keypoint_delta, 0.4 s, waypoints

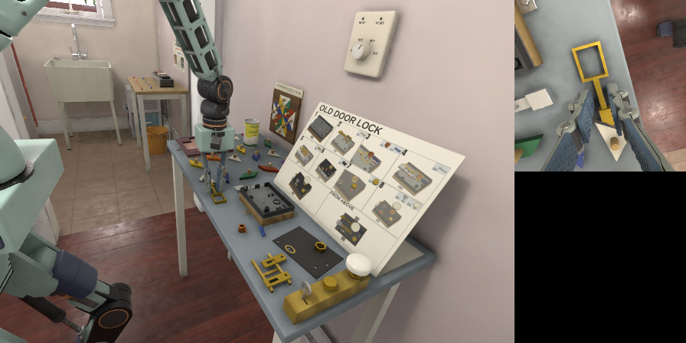R -92 406 673, 0 100 0, -90 0 -43, 21. Base. Camera 429, 4 46 89, 100 -9 0

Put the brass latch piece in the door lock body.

R500500500481501491519501509
